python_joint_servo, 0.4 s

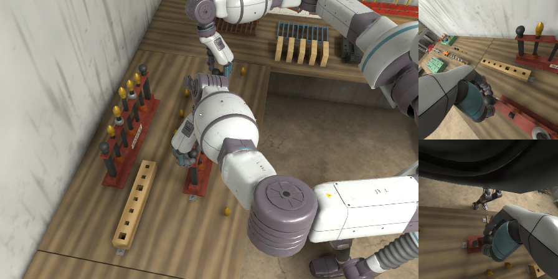R joints 69 81 -40 102 104 -102 -107, 536 -552 208, 16 -22 -96, -59 76 -27, 24, tips 21 37 152, 34 80 154, 9 82 154. L joints 123 6 -101 94 79 -92 125, 667 -184 206, -21 -16 -97, -76 -60 26, 23, tips 22 -36 152, 34 -80 154, 8 -79 154. Torso joints 452. Camera 724 554 1172, -9 -63 -77, -99 15 0
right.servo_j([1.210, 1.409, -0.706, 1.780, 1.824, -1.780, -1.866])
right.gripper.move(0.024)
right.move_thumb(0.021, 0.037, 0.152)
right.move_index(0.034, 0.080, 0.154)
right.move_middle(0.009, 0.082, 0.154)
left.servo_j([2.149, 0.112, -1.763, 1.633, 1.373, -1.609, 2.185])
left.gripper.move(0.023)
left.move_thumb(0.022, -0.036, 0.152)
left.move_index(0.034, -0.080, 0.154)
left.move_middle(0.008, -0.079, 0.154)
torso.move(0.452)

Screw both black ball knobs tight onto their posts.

right.servo_j([1.126, 1.552, -0.706, 1.822, 1.885, -1.369, -1.126])
right.gripper.move(0.009)
right.move_thumb(0.024, 0.056, 0.146)
right.move_index(0.033, 0.071, 0.151)
right.move_middle(0.008, 0.071, 0.151)
left.servo_j([2.155, 0.213, -1.770, 1.707, 1.297, -1.278, 1.334])
left.gripper.move(0.008)
left.move_thumb(0.023, -0.058, 0.145)
left.move_index(0.031, -0.067, 0.150)
left.move_middle(0.009, -0.067, 0.150)
